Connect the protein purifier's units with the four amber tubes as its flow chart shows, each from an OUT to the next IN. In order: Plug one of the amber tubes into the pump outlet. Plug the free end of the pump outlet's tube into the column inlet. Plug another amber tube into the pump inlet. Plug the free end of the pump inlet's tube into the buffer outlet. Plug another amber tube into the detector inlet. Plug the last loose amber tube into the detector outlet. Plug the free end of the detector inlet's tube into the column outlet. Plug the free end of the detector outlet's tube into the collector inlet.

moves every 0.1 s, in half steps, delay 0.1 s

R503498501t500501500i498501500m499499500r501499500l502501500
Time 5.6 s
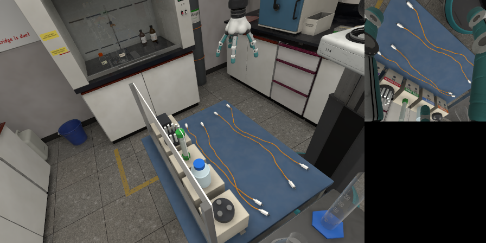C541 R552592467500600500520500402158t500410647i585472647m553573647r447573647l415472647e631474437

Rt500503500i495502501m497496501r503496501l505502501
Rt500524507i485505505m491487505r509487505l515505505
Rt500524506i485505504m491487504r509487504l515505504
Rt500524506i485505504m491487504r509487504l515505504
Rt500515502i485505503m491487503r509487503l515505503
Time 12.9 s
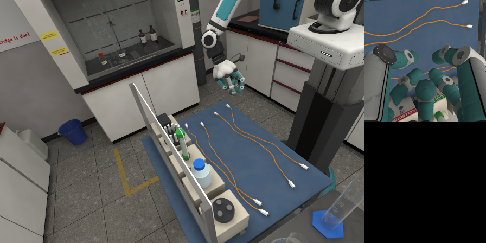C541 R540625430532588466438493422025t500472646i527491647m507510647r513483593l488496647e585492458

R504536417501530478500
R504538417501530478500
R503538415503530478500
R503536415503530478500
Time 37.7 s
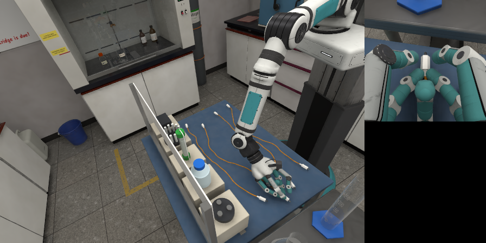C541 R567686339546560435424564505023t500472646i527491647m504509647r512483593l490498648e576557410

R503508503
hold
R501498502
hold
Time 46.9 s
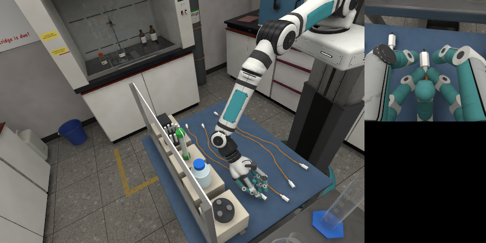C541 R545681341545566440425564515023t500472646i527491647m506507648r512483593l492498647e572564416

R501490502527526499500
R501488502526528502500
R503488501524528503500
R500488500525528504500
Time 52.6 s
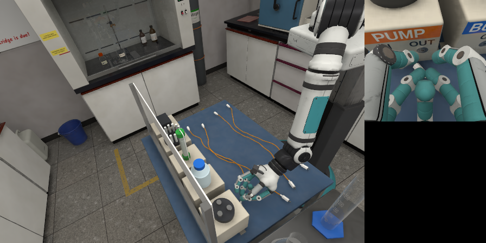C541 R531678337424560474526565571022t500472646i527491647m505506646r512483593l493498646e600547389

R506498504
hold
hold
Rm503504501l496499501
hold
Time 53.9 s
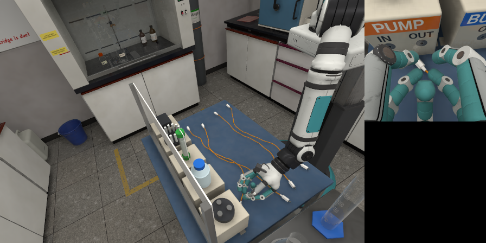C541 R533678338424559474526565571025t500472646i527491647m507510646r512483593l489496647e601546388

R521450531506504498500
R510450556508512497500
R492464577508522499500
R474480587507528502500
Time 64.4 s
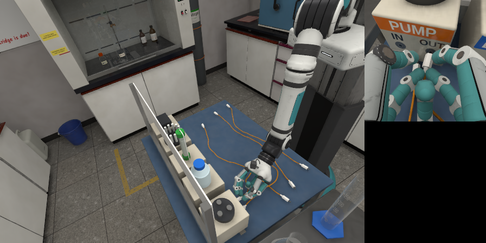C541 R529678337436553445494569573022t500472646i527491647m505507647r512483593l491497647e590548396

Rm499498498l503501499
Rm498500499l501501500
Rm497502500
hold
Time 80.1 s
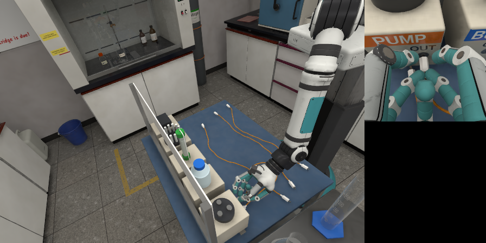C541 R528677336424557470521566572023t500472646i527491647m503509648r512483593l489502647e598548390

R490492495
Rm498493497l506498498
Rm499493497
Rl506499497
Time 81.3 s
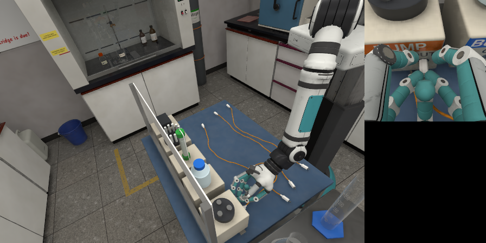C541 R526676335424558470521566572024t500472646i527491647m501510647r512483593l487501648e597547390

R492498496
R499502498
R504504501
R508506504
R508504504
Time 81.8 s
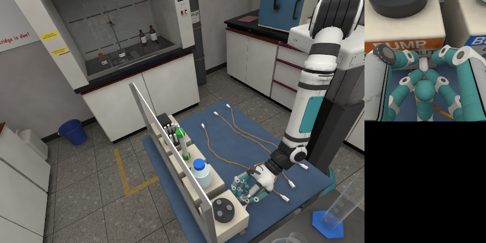C541 R527677335424557470521566572022t500472646i527491647m503508647r512483593l489498647e598548390

R508502504m496497498l504502498
R506502504l503502498
Rm496499499l502501499
R503498503m498499499
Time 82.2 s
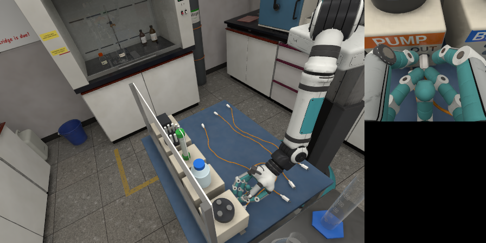C541 R527678335424557469521567572021t500472646i527491647m504504646r512483593l491497647e598549390

Rl503500499
Rm503504501l497499500
Rm502504501
hold
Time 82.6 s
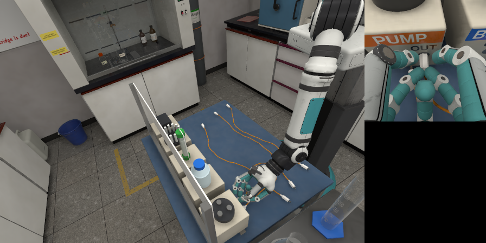C541 R528678336424557469521567572021t500472646i527491647m505505647r512483593l491496646e598549390

Rm502504501
Rm501501500
hold
Rm500500499l500501500
Rm500501499
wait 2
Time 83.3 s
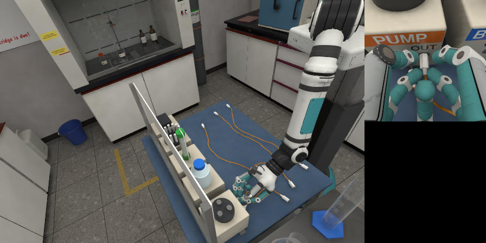C541 R528678336424557469521567572024t500472646i527491647m507508646r512483593l488496647e598549390

R514478510
R530460520501498497500m500501500
R546460535
R554470549503498497500
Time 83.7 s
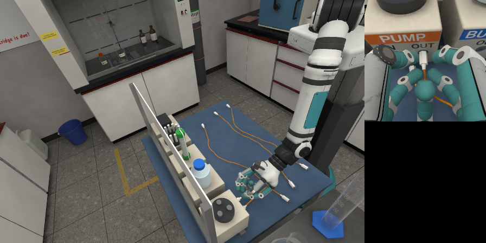C541 R532673338425558469521566572024t500472646i527491647m507509646r512483593l488496647e599543390

R557486557503498495500
R556500561501498496500
R557512563501496496500
R557516563503496495500
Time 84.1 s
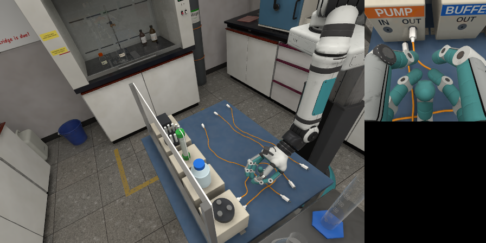C541 R544671351427561468521564573025t500472646i527491647m507510646r512483593l488496647e602534390

R554520562
R552526561501498497500
R546536554503498495500
R538544544503498495500
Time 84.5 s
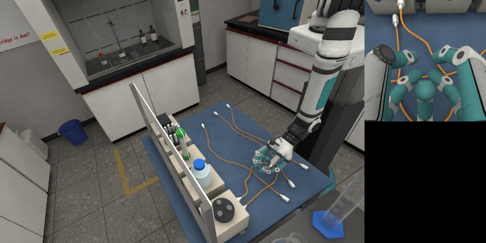C541 R556677363430563467522563575025t500472646i527491647m507510646r512483593l488496647e603535390

R524546528501498497500
R513542515501498497500
R504532507
R501522508
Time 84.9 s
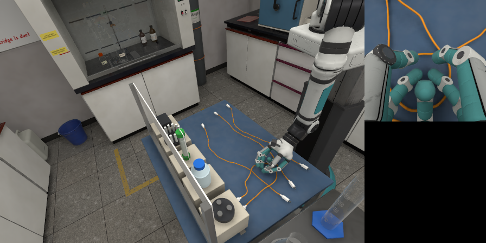C541 R560687368432565468522561576025t500472646i527491647m507510646r512483593l488496647e602543388

R494510519500498500500
R487502536
R480498549m501502501
R478498554m501503502l498503501
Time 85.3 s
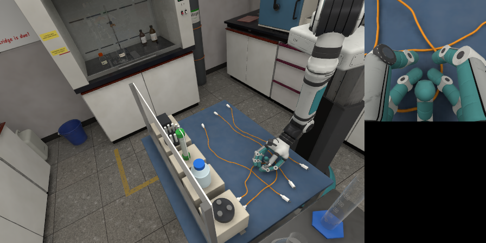C541 R558689373432565467521561576024t500472646i527491647m507509646r512483593l489495646e599546390

R477498556
R477500556l497504501
R477500556
R477500558m500502501l497505500
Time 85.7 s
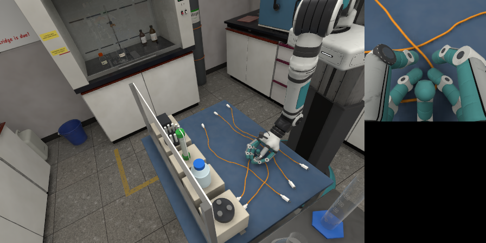C541 R552689384432565467521561576024t500472646i527491647m507508646r512483593l489496647e589546397

R477500558m500502501l496505500
R477500558l496505500
R479500558m501503501
R480500553l496503501
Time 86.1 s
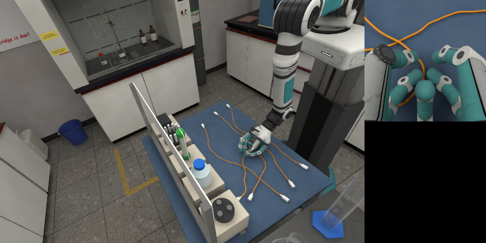C541 R547689396432565467521561576024t500472646i527491647m506509646r512483593l488497646e579547406

R482500542l497503502
R489502531l500503501
R496502518l503507499
Rl505509498
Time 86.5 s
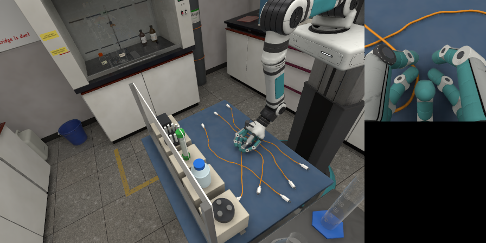C541 R544689403432565466521561576025t500472646i527491647m507510647r512483593l485491649e573547415

Rl507510495
R502500506l507510495
R502494506l507510495
R503468501500498500500l505509496
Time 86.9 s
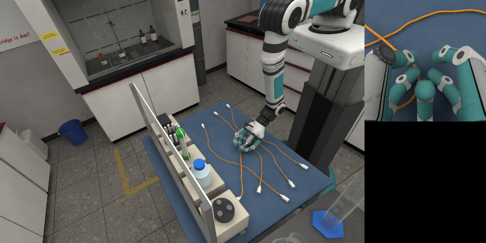C541 R543689403432565467521561576025t500472646i527491647m507509646r512483593l487493648e572547415

R505440490500492500500l502503498
R509430463498484501500l498498501
R515436438496476501500l497496502
R520454420496470501500
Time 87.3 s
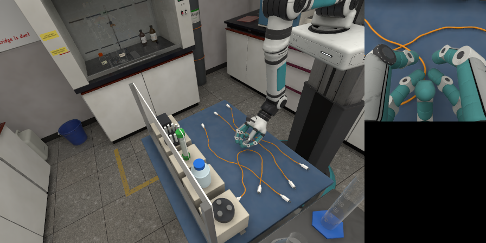C541 R545677398435565461515562577025t500472646i527491647m507509646r512483593l490498646e574537416

R521470411496468501500
R521482406495468504500
R523490406496466506500
R523502406497466505500
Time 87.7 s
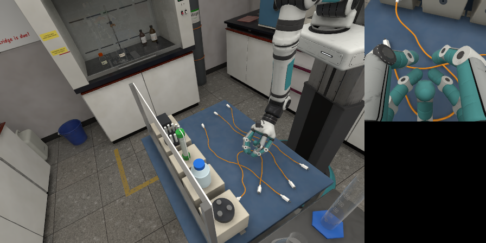C541 R550671377445562445495564577025t500472646i527491647m507509646r512483593l489496647e580530410

R521512411497468503500
R518528427497474503500
R514540447499480503500
R508544472500488500500
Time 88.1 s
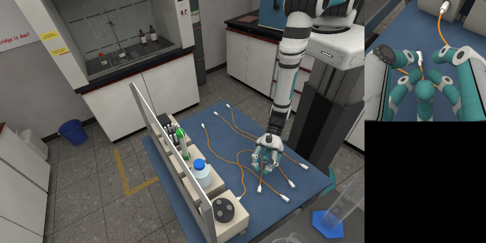C541 R554676359456560433477564573025t500472646i527491647m507509646r512483593l489496647e584535404

R504538492
R503522501
hold
hold
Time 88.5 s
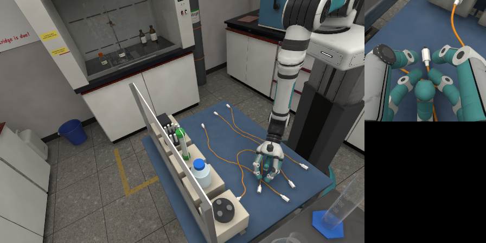C541 R555683356459560432475564572025t500472646i527491647m507509646r512483593l489496647e584543402

hold
R489504491500490500500
R479512482498482501500
R479518482498486501500
R487522487500492500500
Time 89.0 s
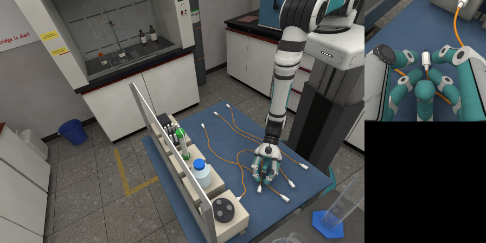C541 R553684354463560429470565570025t500472646i527491647m507509646r512483593l489496647e582545404

R495518491
R499512496
hold
hold
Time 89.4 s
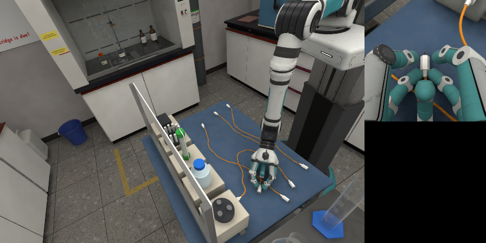C541 R551689351466560428468565569025t500472646i527491647m507509646r512483593l489496647e581550404

hold
Rm498497500l503501500
hold
Rl503502500
Rm497497499l503502499
Rm496496498l504503498
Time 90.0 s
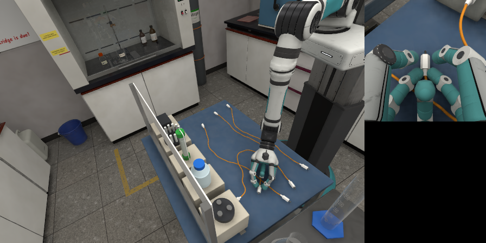C541 R551689351466560428468565569024t500472646i527491647m506508647r512483593l490496647e581550404

Rm495496497l505504497
Rm495495496l506504496
Rm494495496
Rl506505496
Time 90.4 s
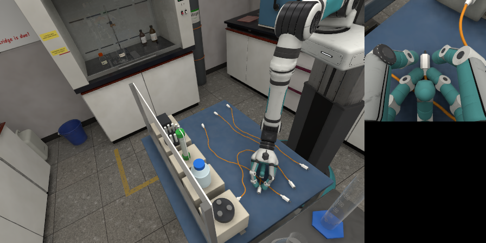C541 R551689351466560428468565569023t500472646i527491647m506507647r512483593l491497647e581550404

hold
hold
R503488503
R503476503
R501470502
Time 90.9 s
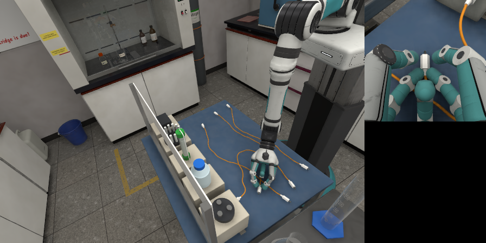C541 R551688351466560428468565569023t500472646i527491647m505508647r512483593l491497647e581549404

R501472502
R501480502
hold
hold
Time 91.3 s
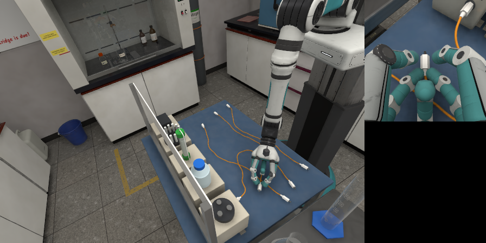C541 R551683351466560428468564569023t500472646i527491647m505508647r512483593l491497647e581544405

hold
R494476506498504501500
R484456514498508501500
R468446532501516502500
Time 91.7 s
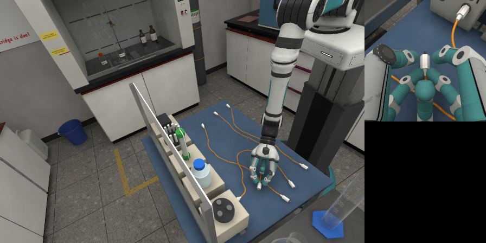C541 R550680352464560428469565569023t500472646i527491647m505508647r512483593l491497647e581542405

R459448547501526502500
R451458561502532499500
R447472568501534497500
R444486573501534497500
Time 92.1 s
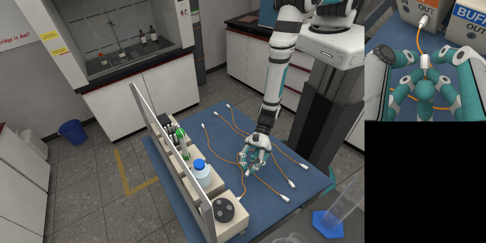C541 R540670363451560437483564575023t500472646i527491647m505508647r512483593l491497647e580532410

R445496575502534499500
R443500576503534501500
R442506572501534502500
R436512561499534503500
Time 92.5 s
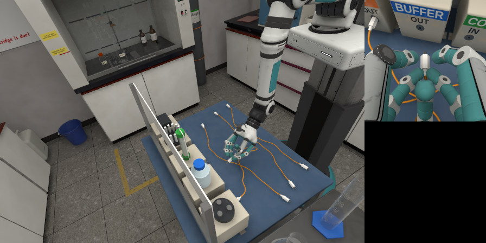C541 R526670379438561452503563577023t500472646i527491647m505508647r512483593l491497647e576530416

R436518549497530503500
R444524527497522505500
R451526510497516505500
R465522497497508505500
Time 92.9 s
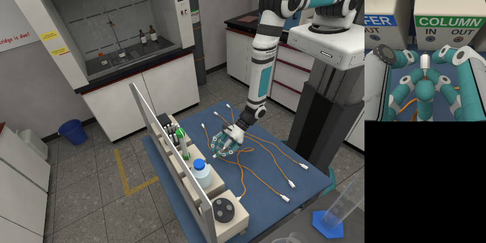C541 R513675387428559464516565574023t500472646i527491647m505508647r512483593l491497647e572536419

R479514494497502505500
R491506497
hold
hold
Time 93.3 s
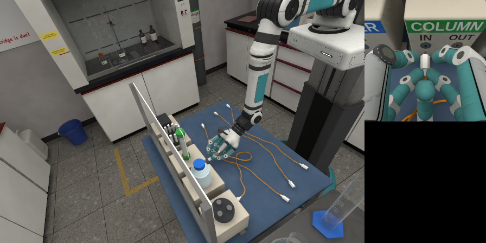C541 R508678386426557464516567573023t500472646i527491647m505508647r512483593l491497647e571542419

hold
R494498500
R487500498500498500500
R487500498
R492498501
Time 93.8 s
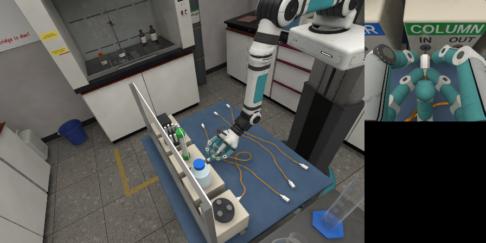C541 R507678386426557464515567573023t500472646i527491647m505508647r512483593l491497647e571543419

R496496499
R495496497
R493496498
R494496500
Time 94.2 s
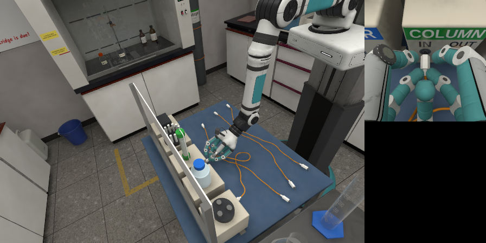C541 R505678385426557464515567573023t500472646i527491647m505508647r512483593l490498647e571543419

R494496500
R496496499l506503497
hold
hold
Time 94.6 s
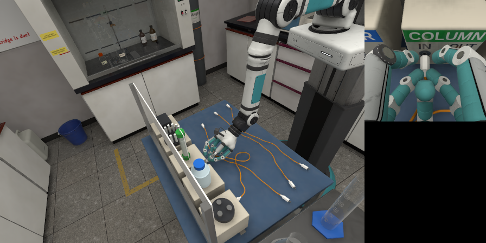C541 R504678385426557464515566573023t500472646i527491647m504509647r512483593l490498647e570543419

R496496499
R493494498m497495497l507502496
R491494499
R491494499
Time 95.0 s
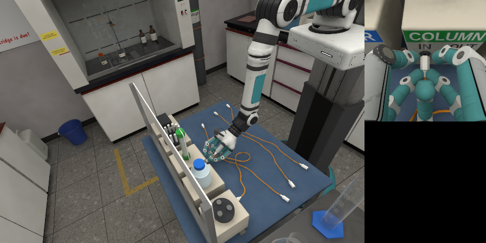C541 R504678385426557464516566573023t500472646i527491647m504509647r512483593l489499648e571543419

hold
hold
R493496498
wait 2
R491494497
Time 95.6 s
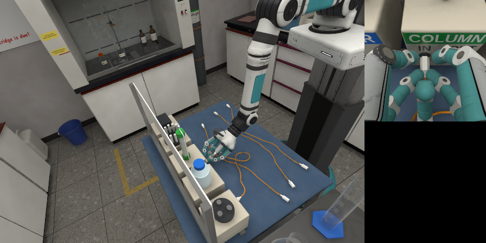C541 R504678385426557464516566573023t500472646i527491647m504509647r512483593l489499647e570543420

R485494494
R483492493
R483492493
Rl504501498
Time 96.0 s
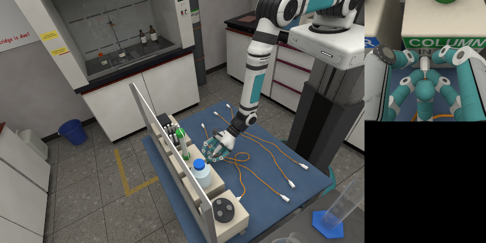C541 R502677384427558464516566573024t500472646i527491647m503510647r512483593l489500647e570543420

Rl505500498
R489494497
hold
R491494497m500496498
R496496499
R501498502
R503500503
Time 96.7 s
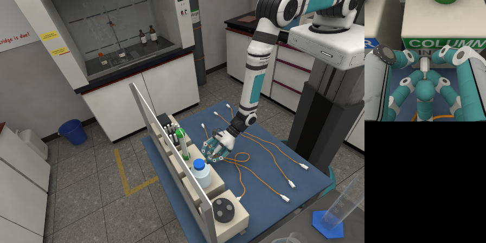C541 R502677384426557464516566573024t500472646i527491647m503511647r512483593l488500647e570543420

R506498504
R508498506l504501498
R508498506l503502498
Rm498499499l502502499
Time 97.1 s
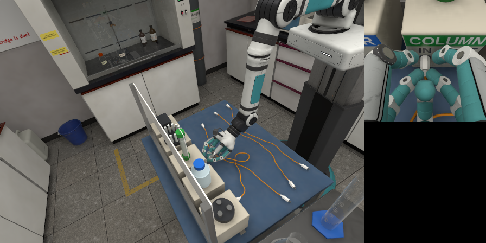C541 R503677384426557464515567573023t500472646i527491647m505508647r512483593l490498647e570543419

Rl501502499
Rm499500500
hold
Rm502503500l500500501
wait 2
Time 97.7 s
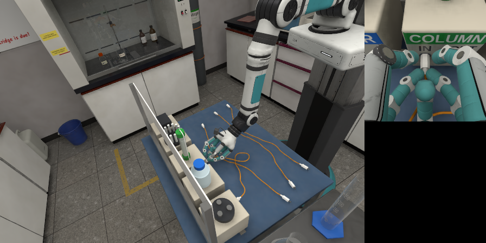C541 R504678384426557464515567573023t500472646i527491647m505509646r512483593l490498647e571543419

Rl500501499
Rm500499500l498501500
Rl497501500
Rm499499500l497502500
Rl499501499
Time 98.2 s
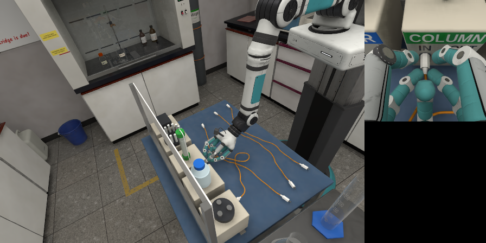C541 R504678385426557464515567573024t500472646i527491647m506509646r512483593l488498648e571543419

Rl502500499
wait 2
R515478506509496497500l502500500
R527460506519492494500l503500500
R532458502527488493500m501500500l501499500
